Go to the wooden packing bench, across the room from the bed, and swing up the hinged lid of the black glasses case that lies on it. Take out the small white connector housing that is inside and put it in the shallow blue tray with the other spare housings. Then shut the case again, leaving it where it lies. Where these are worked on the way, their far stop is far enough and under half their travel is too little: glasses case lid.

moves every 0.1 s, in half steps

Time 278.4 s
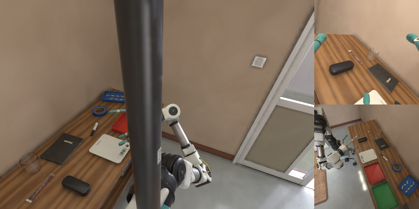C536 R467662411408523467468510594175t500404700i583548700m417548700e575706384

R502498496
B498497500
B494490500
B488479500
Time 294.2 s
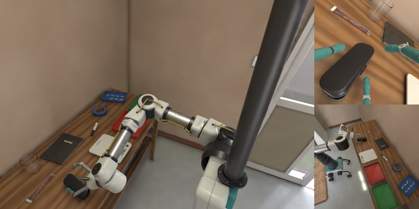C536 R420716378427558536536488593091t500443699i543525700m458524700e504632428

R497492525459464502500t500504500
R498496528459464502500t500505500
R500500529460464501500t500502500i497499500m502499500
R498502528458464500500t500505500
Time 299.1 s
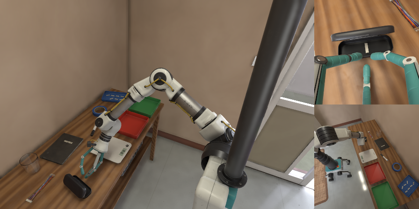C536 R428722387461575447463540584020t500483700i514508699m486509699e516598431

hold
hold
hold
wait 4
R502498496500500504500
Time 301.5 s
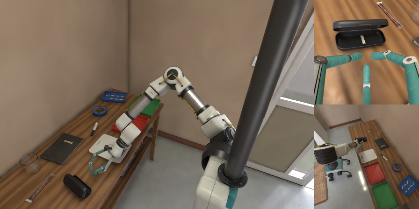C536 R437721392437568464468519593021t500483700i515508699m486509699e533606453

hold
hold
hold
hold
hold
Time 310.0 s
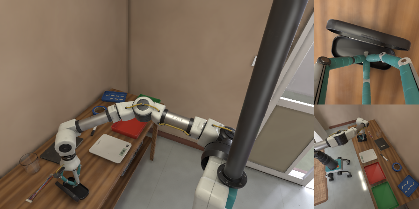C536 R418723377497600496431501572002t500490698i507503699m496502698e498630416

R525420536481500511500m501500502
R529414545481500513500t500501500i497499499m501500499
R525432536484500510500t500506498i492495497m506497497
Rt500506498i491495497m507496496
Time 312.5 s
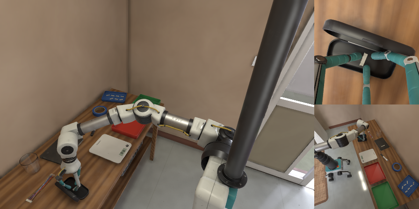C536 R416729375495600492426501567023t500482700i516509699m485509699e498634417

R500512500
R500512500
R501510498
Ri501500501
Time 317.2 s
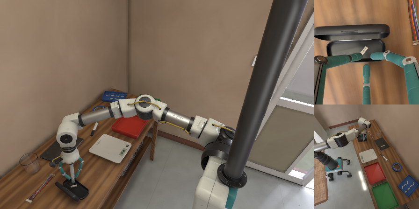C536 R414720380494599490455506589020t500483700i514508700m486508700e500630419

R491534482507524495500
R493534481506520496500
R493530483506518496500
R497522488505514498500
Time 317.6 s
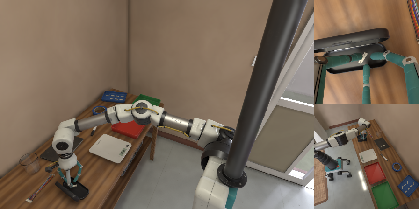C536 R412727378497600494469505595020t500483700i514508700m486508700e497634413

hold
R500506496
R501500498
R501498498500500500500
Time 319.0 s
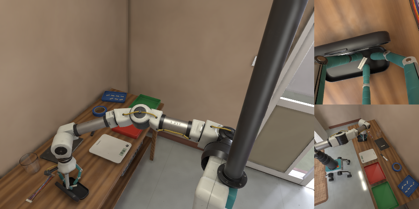C536 R412731377497600495474504596019t500483700i514508700m486508699e496637410

hold
Rt500502500i498499500m501500500
R504498497501500498500t500503499i496498499m503498499
R507498499504500497500t500506498i492496497m507496498
R508498497t500506498i492495497m508495498
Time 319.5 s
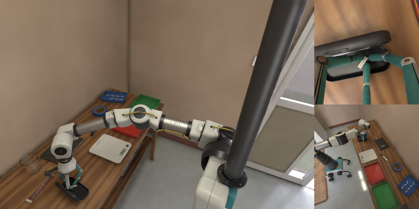C536 R412731377498600496474503596009t500488698i509505698m491505698e496637410

Rt500505499i493496498
Rt500502500i498499500m501499500
Rt500502500i499499500m501500500
Rt500503500m501499500
Ri499498500
Rt500504499i498498500m502498500
Rt500504499i496497499m503497499
Rt500505498i495496498m504497498
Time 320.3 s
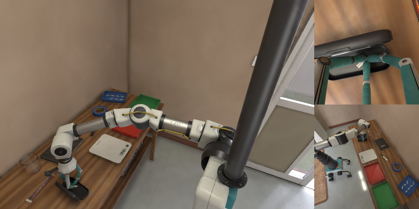C536 R413731377498600497474503596003t500491698i506504698m494504698e496636410

R501500498t500506498m505496498
Ri495497498m505497498
R501500498t500503500
R501498498
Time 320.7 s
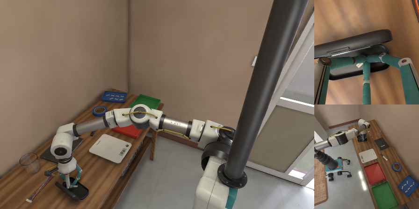C536 R413731377498600497474503596000t500493698i505503697m495503697e496636410

R501496498
R501494498
R501492498
R501490498t500501500i498499500m502499500
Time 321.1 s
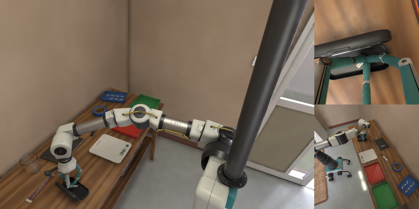C536 R412730377498600497474503596000t500493698i505503697m495503697e496636410

R502488496t500500499i499500500m501500500
R502488496t500498501i503502502m497502502
Rt500502501i499499501m501499501
Rt500501501i498499501m502499501
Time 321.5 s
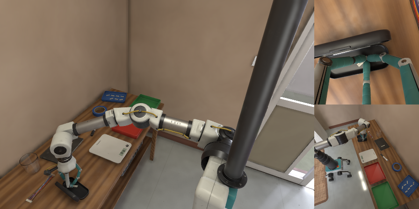C536 R412729377498600497474503596001t500493699i506503699m494504699e496635410

R501496498t500504500i496498500
Rt500501500i499500500m501500500
Rt500505498i494497497m506497497
Rt500508497i490494496m510494496
Rt500504499i494496498m506497498
Rm505497498
R504498497500490500500t500502499i497498498m503498498
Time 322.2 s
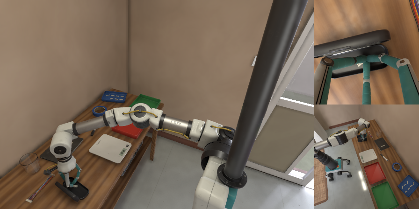C536 R412729377498600497474503596000t500494699i505503700m495503699e496635410

R504498495499474502500t500496499i502501499m498501499
R508498493501460503500t500490500i508505500m492505500
R510498494501452503500t500489501i510506501m491506501
R510498494501450503500i508505501
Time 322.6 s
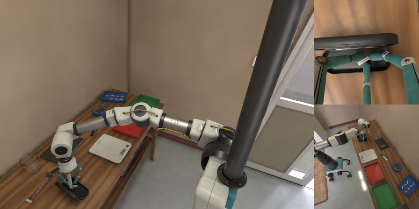C536 R413729377498600497455502589018t500484700i513508700m487508699e496635411

R510498494501448503500
R510500494501448503500
R509500491499448502500m499500500
R509498491499458502500
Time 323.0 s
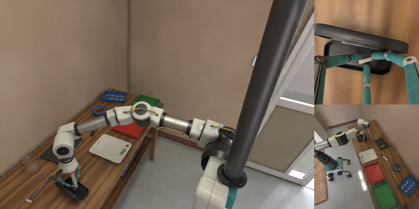C536 R414729376497600496432501573022t500483700i515509700m485509700e497635413

R505498494499472502500
hold
hold
hold
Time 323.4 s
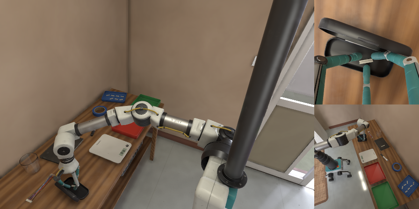C536 R415729375497600495425501567022t500483700i515509700m485509700e497635414

hold
R499500502500502500500
R496504503500504500500
R495508502501504498500
R496510498t500502499i498499499m502499499
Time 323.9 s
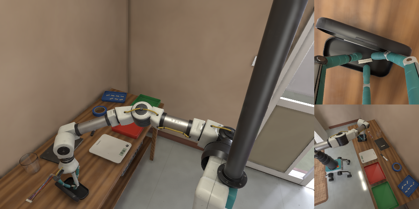C536 R414730376497600495426501568022t500483700i515509700m485509700e497636413

R499510497504502497500t500502500m501499500
R502510496t500501500i499499500
R504508497504500500500
R506508496
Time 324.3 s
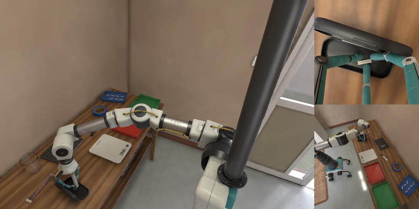C536 R414731376498600497427501568018t500484700i513508699m488508699e496637411

R504506495503500499500
R504504495
Rm497500501
Ri502499500
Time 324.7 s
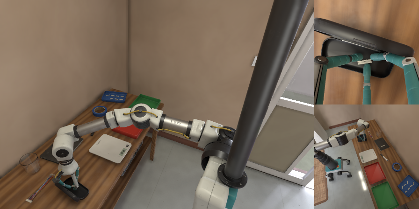C536 R414731376498600498427500568017t500485699i513508700m488508699e496637411

Rm496500501
hold
Rm495500501
R504504497t500502499i498497499m501498500
R505502498t500506498i492495497m506495498
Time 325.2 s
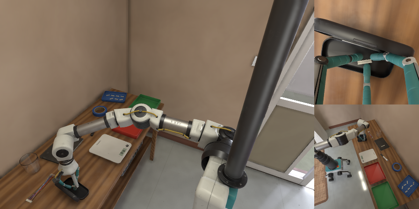C536 R414731376498600498427500568017t500485699i513508699m488508699e496637411

R507502499t500507498i492494497m507495498
hold
Rm506496498
Ri495500499
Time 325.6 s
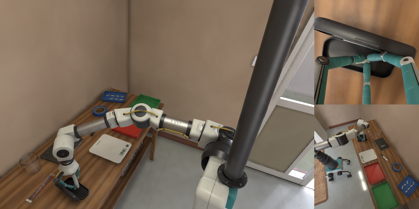C536 R415731376499600498427500568007t500490698i509503697m491506698e496637412

Rt500503499i494500499m507496498
Ri494501499
Rm506495498
Ri495499499m506496498
hold
hold
Rt500501500i497501499m504497499
R504500497i498501499m503498499
Rt500500501i499502500m502498499
R502498496m502498499
Rt500499501i499502501
Rm502498500
Ri499501500m502499500
Rm501499500
Ri500501500
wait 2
R503498499
R503496499
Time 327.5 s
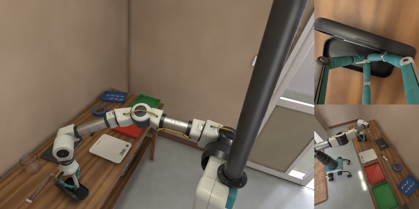C536 R415731376499600498427501568009t500489699i509504698m490506699e496636412

R503492499
R501490498t500501499i498499500m503498499
R501486498i498500500
R501484498t500501500
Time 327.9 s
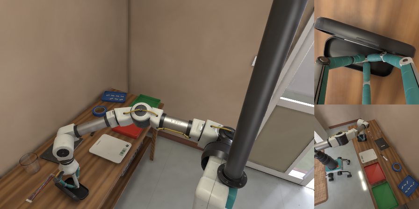C536 R415730376499600498427501568006t500490698i508503698m492505698e496636412

R501486498
R501490498t500499501i501501501m499500501
Rt500503501i498499502m501499502
Ri498499501
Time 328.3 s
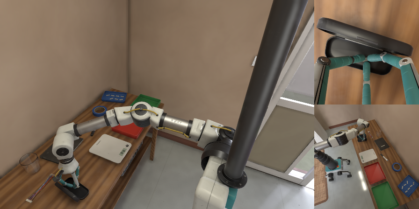C536 R415729376499600498427501568006t500490699i508504699m492505699e496635412

Rt500504500i496498500m504498500
Rt500505500i496498500m505497500
R501498498500506500500t500495500i505503500m495503500
R499498497502518501500t500492500i507504500m493504500
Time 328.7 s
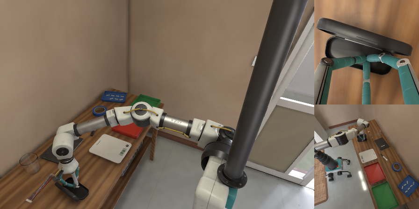C536 R415729376499600498428501569004t500491700i507504700m493504700e496635412

R498498499503528499500
R496498498503536499500
R496498500501540498500
R496500500501540498500
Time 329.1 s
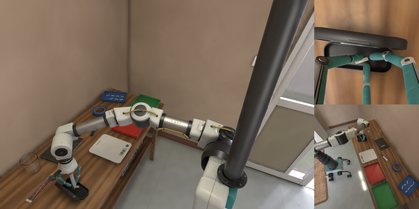C536 R415729376499600499440500580016t500486700i512507700m487507700e496635411

R496500500503540499500
R496498500503540499500
R496498498503534499500
hold
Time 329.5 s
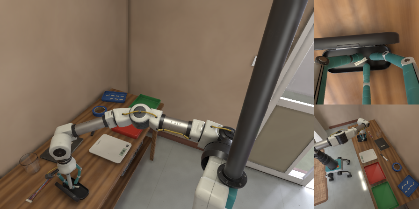C536 R414729377500600500460500592016t500485700i512507700m487507700e495635409

hold
hold
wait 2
R504502497500494500500
R504504495500488500500
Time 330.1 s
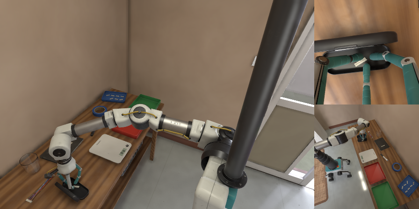C536 R414729377500600500462500593016t500485700i512507700m487507700e495635409

R504510495500486500500
R502512496t500501499i498499499m502499499
R501510498t500504499i494497498m506497498
R501508498t500502500i499499500m502499500
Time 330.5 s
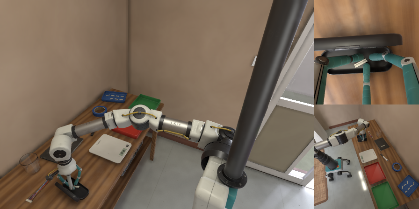C536 R414731376500600500457500590012t500487699i510506699m489506699e495637409

R504504497t500503500i496498499m504498499
Rt500499501i502501501m498501501
Rt500499500
Rm497501501
